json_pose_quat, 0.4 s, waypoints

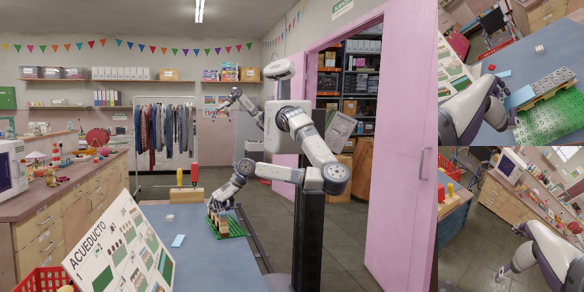R 339 -477 451, 0 0 -100, 100 0 0, 96, tips 15 -12 123, 21 106 124, 4 106 125, -13 107 122, -28 104 102. L 407 347 103, -1 -17 -99, -98 -20 5, 19, tips 17 -23 107, 17 -69 108, 6 -45 63, -10 -43 56, -22 -42 51. Base. Camera 491 1399 522, -7 -99 -13, -100 7 0
{"right": {"position": [0.339, -0.477, 0.451], "rotation": [0.000, 0.707, 0.707, 0.000], "gripper": 0.096, "thumb": [0.015, -0.012, 0.123], "index": [0.021, 0.106, 0.124], "middle": [0.004, 0.106, 0.125], "ring": [-0.013, 0.107, 0.122], "little": [-0.028, 0.104, 0.102]}, "left": {"position": [0.407, 0.347, 0.103], "rotation": [0.070, 0.772, -0.630, 0.048], "gripper": 0.019, "thumb": [0.017, -0.023, 0.107], "index": [0.017, -0.069, 0.108], "middle": [0.006, -0.045, 0.063], "ring": [-0.010, -0.043, 0.056], "little": [-0.022, -0.042, 0.051]}, "base": [0.000, 0.000, 0.000]}

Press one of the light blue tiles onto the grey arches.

{"left": {"position": [0.406, 0.345, 0.112], "rotation": [0.055, 0.773, -0.631, 0.035], "gripper": 0.003, "thumb": [0.017, -0.034, 0.106], "index": [0.018, -0.059, 0.108], "middle": [0.006, -0.044, 0.074], "ring": [-0.010, -0.040, 0.066], "little": [-0.021, -0.039, 0.060]}}
